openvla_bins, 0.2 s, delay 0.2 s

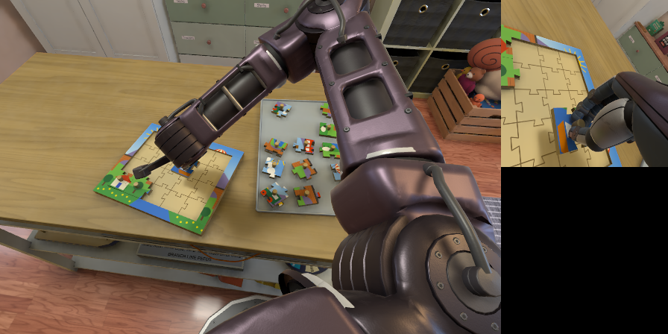R -151 -10 561, 0 55 83, -40 -76 51, 4, tips 13 29 104, 20 46 105, 6 46 106, -9 35 50, -18 34 45. Base. Head -34 55. Camera 534, 0 -57 -82

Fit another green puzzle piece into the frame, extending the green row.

109 141 127 128 125 126 0 128 128 128 128 128 128 128 128 128 128 128 128 128 128 128 128 128 128 128 128
